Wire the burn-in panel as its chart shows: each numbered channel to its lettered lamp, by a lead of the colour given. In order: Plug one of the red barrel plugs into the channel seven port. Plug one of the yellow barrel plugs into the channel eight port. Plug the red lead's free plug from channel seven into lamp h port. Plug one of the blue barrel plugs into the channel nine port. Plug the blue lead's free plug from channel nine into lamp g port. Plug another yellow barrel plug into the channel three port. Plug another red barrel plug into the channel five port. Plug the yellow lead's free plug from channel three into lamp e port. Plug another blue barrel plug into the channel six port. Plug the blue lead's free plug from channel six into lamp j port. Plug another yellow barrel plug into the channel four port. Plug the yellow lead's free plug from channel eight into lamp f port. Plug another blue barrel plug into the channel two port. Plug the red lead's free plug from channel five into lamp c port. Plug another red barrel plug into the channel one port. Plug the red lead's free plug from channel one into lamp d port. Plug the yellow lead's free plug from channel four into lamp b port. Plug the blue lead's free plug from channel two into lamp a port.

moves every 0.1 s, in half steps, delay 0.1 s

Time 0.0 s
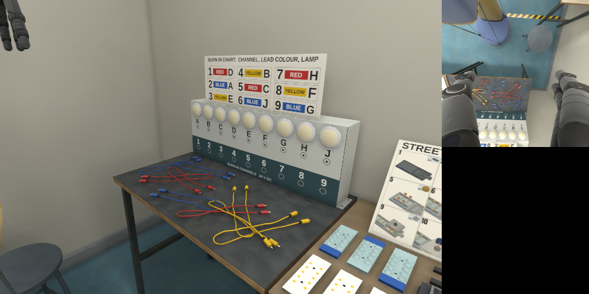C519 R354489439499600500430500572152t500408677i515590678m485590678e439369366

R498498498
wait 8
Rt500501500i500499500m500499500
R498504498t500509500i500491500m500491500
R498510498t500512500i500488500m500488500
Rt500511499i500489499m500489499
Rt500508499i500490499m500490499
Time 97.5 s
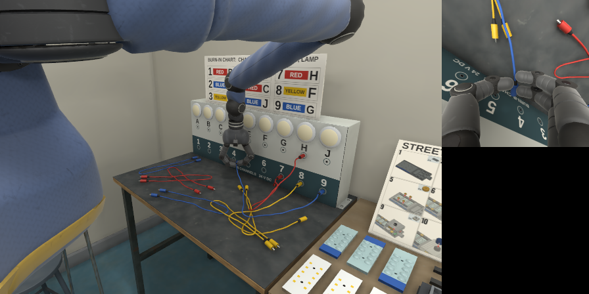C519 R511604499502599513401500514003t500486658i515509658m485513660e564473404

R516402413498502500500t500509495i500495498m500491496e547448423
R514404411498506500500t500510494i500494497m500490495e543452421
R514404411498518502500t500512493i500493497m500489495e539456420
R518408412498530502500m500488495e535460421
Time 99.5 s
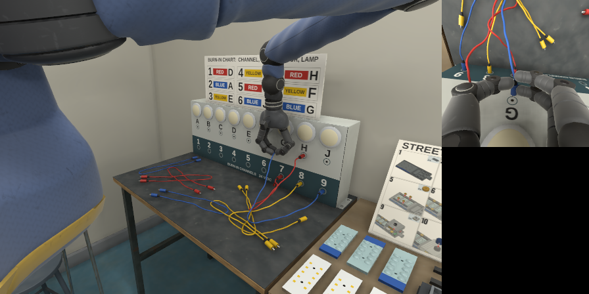C519 R545587479510599510426501567001t500486660i515507659m485512661e579465377

R507496507507500493500
R510498510507498495500
R510500510
R508500510500500498500
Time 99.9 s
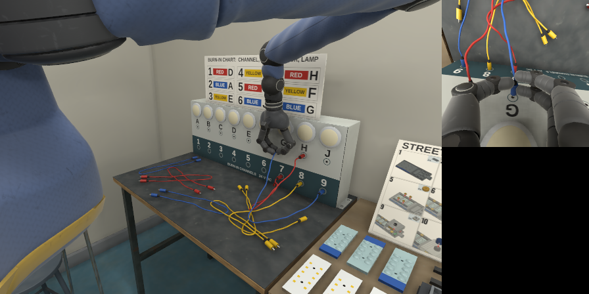C519 R547587481512598513425501566001t500486660i515508659m485512661e579466376

R508498510
R508496512
R510496512t500508495i500496498m500491496
R510496512t500510494i500495497m500490495
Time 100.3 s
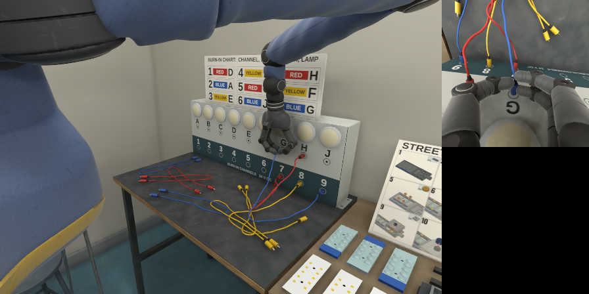C519 R549587482513598513425501566001t500486660i515507659m485513661e579466378

Rt500511494m500489495
R501498504t500512493i500494497m500488494
R498496500t500513492i500493496m500487493
R496496497
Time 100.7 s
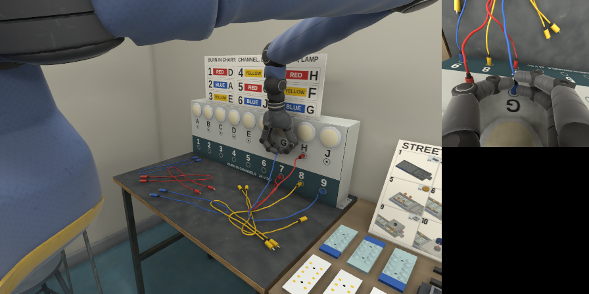C519 R550588483513598513425501567001t500486660i515507659m485513662e579466378

Rt500514491i500493496
R496496499
hold
hold
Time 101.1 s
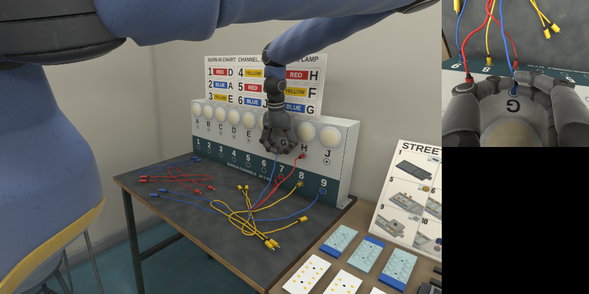C519 R550588483513598513425501567001t500486660i515506659m485513662e579466378

R500500502508498491500t500516490i500491495m500485492
R503502505515496484500t500518488i500490494m500483491
R507500507512496488500
R510498512i500490494m500482490
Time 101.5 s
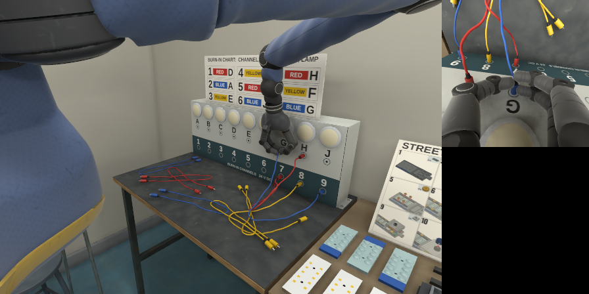C519 R550588483520596520424502565000t500487660i515506659m485513662e579467376

hold
R510498514
R506498509
R501496504e500496498
hold
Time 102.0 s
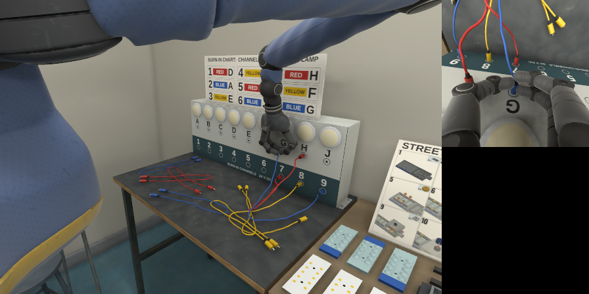C519 R550588483520596521424502565000t500487660i515506658m485513662e579467376

hold
Rm500483490
Rt500512491i500495497m500488493
Rt500501497i500505500m500498497
Rt500494498i500512501m500505498
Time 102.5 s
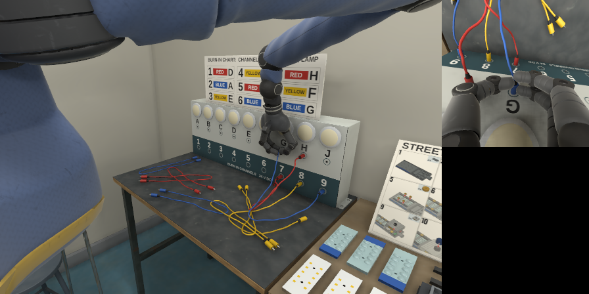C519 R550588483520596521424502565001t500486659i515507658m485512661e579466376

Rt500493499i500513502m500507499
Rt500493501i500512503m500508500
R496498497t500496501i500505501m500504500
Rt500499500i500501500m500501500
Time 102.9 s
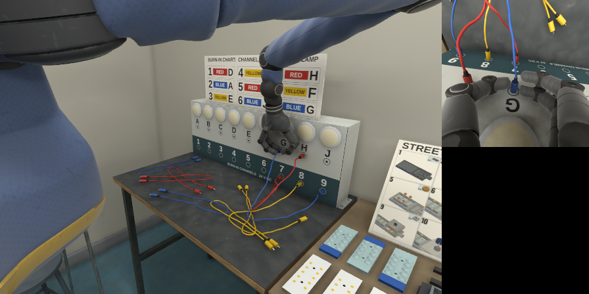C519 R550589484520596521424502565019t500479659i515520661m485520660e579466376

R493494493t500497500i500502500m500502500
R479492480t500494500i500506500m500506500
R462490464500498500500
R443482447498484502500
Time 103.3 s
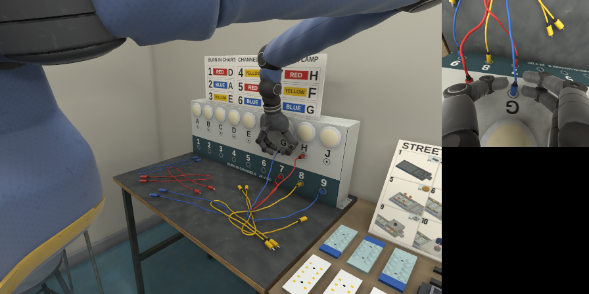C519 R545587478520596521423502564029t500473659i515525660m485525660e580466374

R430478440495468503500e512492466
R426492448493446505500e512498468
R427512466489430506500e507504483
R430530491487422506500e498512510
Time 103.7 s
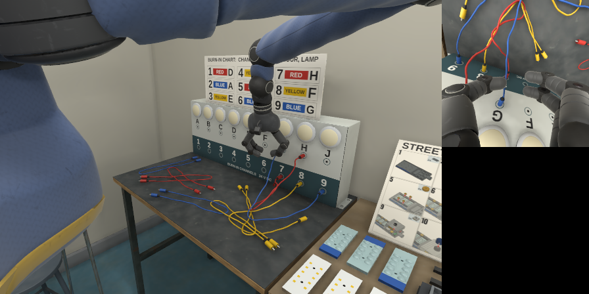C519 R532587469510597522406502533031t500473659i515526660m485526660e582465369

R432540514487420506500e487516538
R440552529487422504500e479520557
R451564534487428502500e473526568
R462582528492448501500e471538568
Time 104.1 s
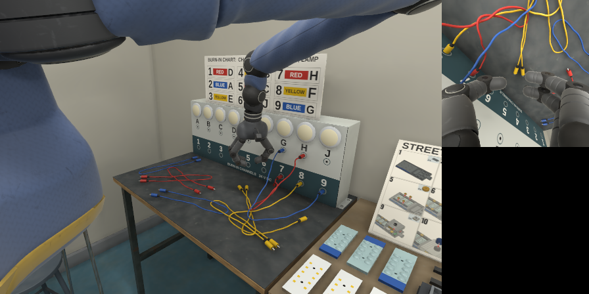C519 R519599474498599513403501476031t500473659i515526660m485526660e577468381

R469590523496468499500e475544556
R475582516500486500500e480548543
R482562511e487538528
R488536508502500500500e493528515
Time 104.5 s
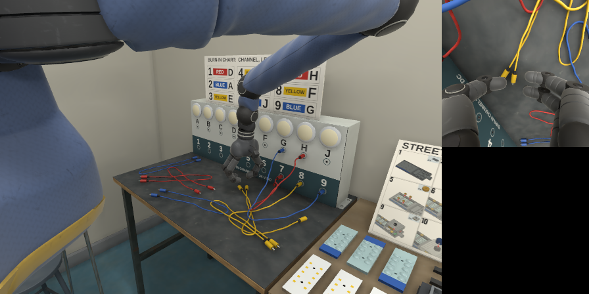C519 R514616478496599511407500462031t500473659i515526660m485526660e572477391

R491518502e497518508
hold
hold
hold
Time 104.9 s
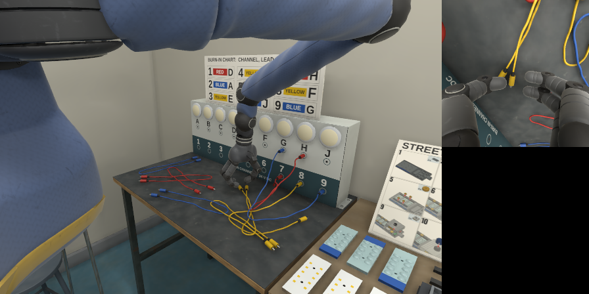C519 R513619479496599511408500462031t500473659i515526660m485526660e572478393

R495508505496504487500t500507500i500495500m500495500
R492518511493508474500
R487522516490510468500i500495500m500495500
R488520512490508468500t500500499i500499499m500499499
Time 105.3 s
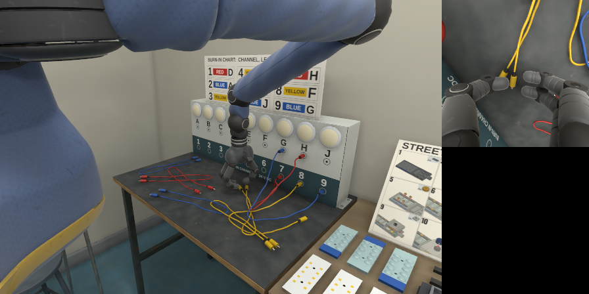C519 R512623481510599507407512466020t500479659i515522660m485521660e563479405

R493520507494506479500t500503497i500496497m500496498
R494518499t500498500i500499500m500499500
R487512492t500503499i500496499m500496499
R476502489t500500501i500499501m500500501e487506516
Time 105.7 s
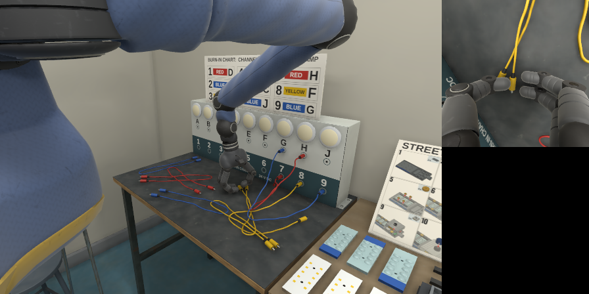C519 R510627481519598503407519468016t500480657i515519659m485518659e557481413

R467498492t500503500i500498500m500498500e485500517
R467496492t500505498i500496499m500496499
R467498490t500499501i500501501m500501501
R469498490
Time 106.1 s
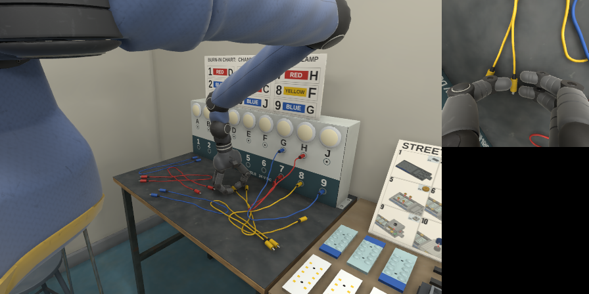C519 R504627480519598504407519468011t500483657i515516659m485516659e554481416

R481496492
R494494497500498502500t500495501i500505501m500505501
R503490496501488506500t500493500i500507500m500507500
R507484495502476513500
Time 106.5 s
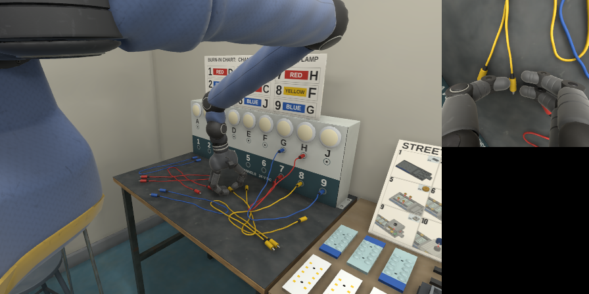C519 R502626479517598504408518465023t500477659i515522660m485522660e555481415

R509480494503470517500
R509478494503470517500
R509478496501472516500
R507478497501472516500e535490452
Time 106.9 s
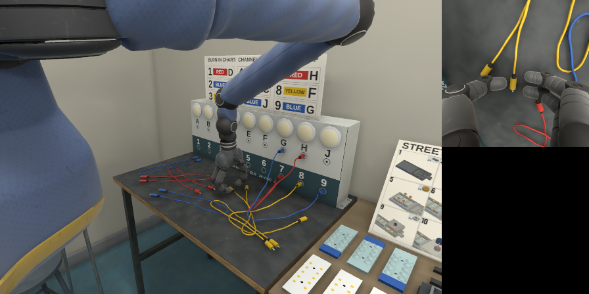C519 R504623478504600508416508446030t500473658i515525660m485525660e564478404

R509480496503472519500e533490451
R509482496503472517500e531498453
R505486497502482511500e520504469
Re506504491
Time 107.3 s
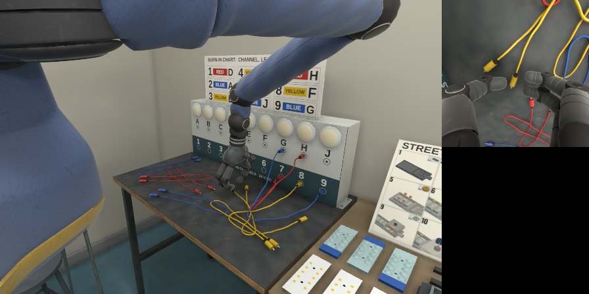C519 R506619477492599509428501431030t500473658i515525660m485526660e570477396

hold
hold
hold
hold
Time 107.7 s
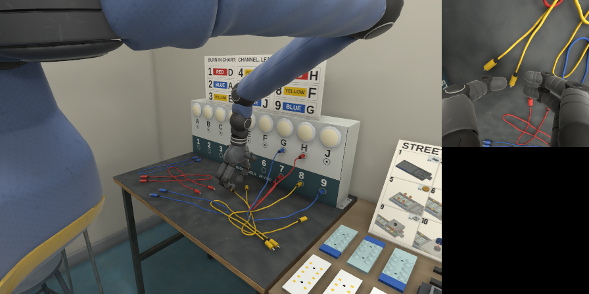C519 R506619477492599509428500431030t500473658i515525660m485526660e570476396

R501498496
hold
hold
hold
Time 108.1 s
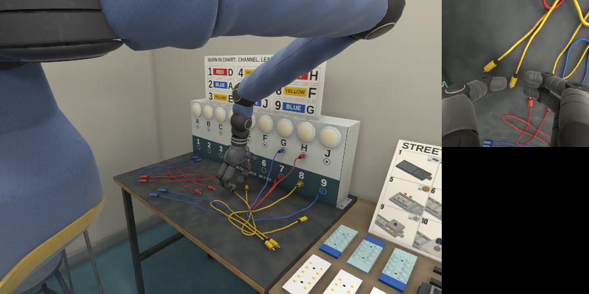C519 R506619477492599509428500431030t500473658i515525660m485526660e570476395

R498520502498514500500t500506500i500495500m500495500
R500542502498524500500
R498544500500518500500i500495500m500495500
R498530500t500500499i500499500m500499500
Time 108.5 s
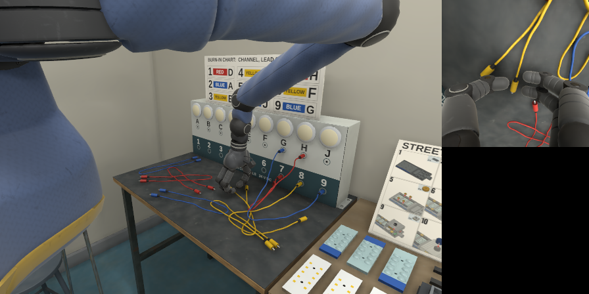C519 R507626478493599509420500440020t500479658i515521660m485521660e569482397

R498518498t500503498i500497498m500497498
R498508500t500498500i500499501m500499500
R498508500t500502499i500496500m500496499
Rt500504498i500495500m500495498
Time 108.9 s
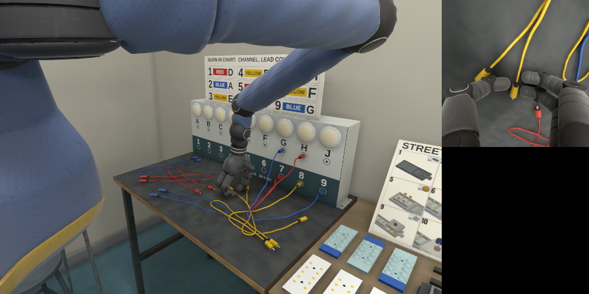C519 R506629477493599509420500440018t500479657i515519657m485519659e569483397

Rt500508496i500492499m500492497
R502504500t500509496i500491499m500492497
R500496500m500494498
R498486500t500506498i500494500m500494498
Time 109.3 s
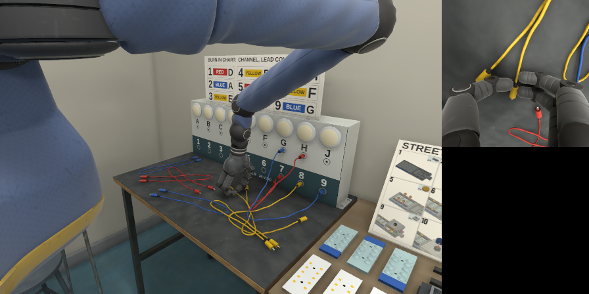C519 R507629478493599509420500440005t500485655i515511656m485513657e569483397

R498474500t500507498i500495500m500494499
R496466497t500505499i500497501m500496500e503480494
R496464497t500502500i500500502m500497501
R498470498t500503499i500499501
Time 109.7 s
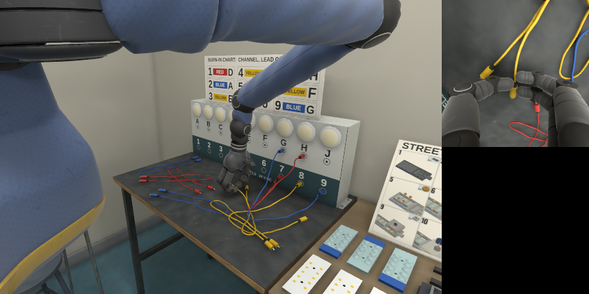C519 R506623477493599510420500440003t500485657i515510658m485512658e570480396

R498480500t500504498m500496500
Ri500498500
Rt500505498m500496499
Ri500498500m500496499
